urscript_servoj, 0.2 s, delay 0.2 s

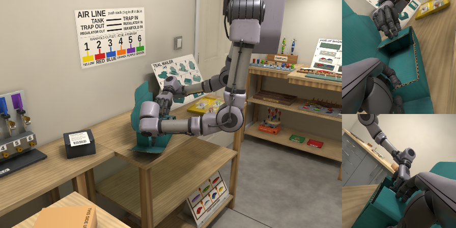R joints 4 9 70 -103 84 74, 391 -85 76, 2 50 -86, 3 86 51, 57, tips 15 10 124, 24 82 125, 5 83 125, -11 40 66, -27 38 60. L joints -2 7 85 -134 73 105, 391 111 29, -3 -5 -100, -40 92 -3, 0, tips 14 -38 108, 21 -50 109, 5 -45 63, -12 -43 55, -28 -40 51. Torso joints 776. Base. Camera 50 1217 638, 21 -90 -38, -97 -23 0
servoj([0.0655, 0.1526, 1.2157, -1.7961, 1.4733, 1.2995]) # right
rq_move(103) # right
set_thumb([0.015, 0.010, 0.124]) # right
set_index([0.024, 0.082, 0.125]) # right
set_middle([0.005, 0.083, 0.125]) # right
set_ring([-0.011, 0.040, 0.066]) # right
set_little([-0.027, 0.038, 0.060]) # right
servoj([-0.0263, 0.1223, 1.4789, -2.3446, 1.2721, 1.8388]) # left
rq_move(255) # left
set_thumb([0.014, -0.038, 0.108]) # left
set_index([0.021, -0.050, 0.109]) # left
set_middle([0.005, -0.045, 0.063]) # left
set_ring([-0.012, -0.043, 0.055]) # left
set_little([-0.028, -0.040, 0.051]) # left
set_torso([0.776])
set_base([0.000, 0.000, 0.0000])

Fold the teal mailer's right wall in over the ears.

servoj([0.0579, 0.1227, 1.3395, -2.0780, 1.4598, 1.4321]) # right
rq_move(133) # right
set_thumb([0.015, 0.011, 0.124]) # right
set_index([0.022, 0.066, 0.125]) # right
set_middle([0.005, 0.080, 0.125]) # right
set_ring([-0.011, 0.040, 0.067]) # right
servoj([-0.0267, 0.1206, 1.4620, -2.3458, 1.2720, 1.8352]) # left
set_thumb([0.018, -0.053, 0.099]) # left
set_index([0.020, -0.036, 0.098]) # left
set_ring([-0.012, -0.042, 0.056]) # left
set_little([-0.027, -0.040, 0.051]) # left
set_base([0.000, 0.000, 0.0004])
